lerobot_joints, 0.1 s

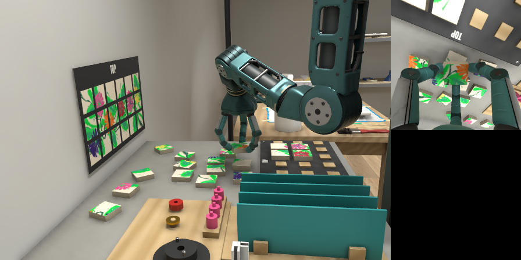R joints 39 -6 121 -33 -92 -128, 268 -226 69, 1 1 -100, 16 99 1, 50, tips 0 -36 152, 30 17 152, -25 15 151. Torso joints 789. Base. Camera 208 659 366, 19 -94 -27, -98 -19 -5
{"j1.pos": 38.6, "j2.pos": -5.9, "j3.pos": 120.9, "j4.pos": -33.5, "j5.pos": -92.1, "j6.pos": -127.5, "grip.pos": 34, "thumb_x.pos": 0.0, "thumb_y.pos": -35.7, "thumb_z.pos": 152.2, "index_x.pos": 30.2, "index_y.pos": 17.4, "index_z.pos": 151.7, "middle_x.pos": -25.2, "middle_y.pos": 14.5, "middle_z.pos": 150.7, "t1.pos": 789.4, "forward.pos": 0.0, "left.pos": 0.0, "turn_left.pos": 0.0}

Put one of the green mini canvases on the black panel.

{"j1.pos": 48.2, "j2.pos": -12.9, "j3.pos": 127.1, "j4.pos": -33.4, "j5.pos": -90.9, "j6.pos": -128.2, "grip.pos": 24, "thumb_x.pos": 0.0, "thumb_y.pos": -23.5, "thumb_z.pos": 148.4, "index_x.pos": 16.2, "index_y.pos": 6.5, "index_z.pos": 145.8, "middle_x.pos": -17.1, "middle_y.pos": 9.5, "middle_z.pos": 147.7, "t1.pos": 789.4, "forward.pos": -0.2, "left.pos": 0.0, "turn_left.pos": 0.0}
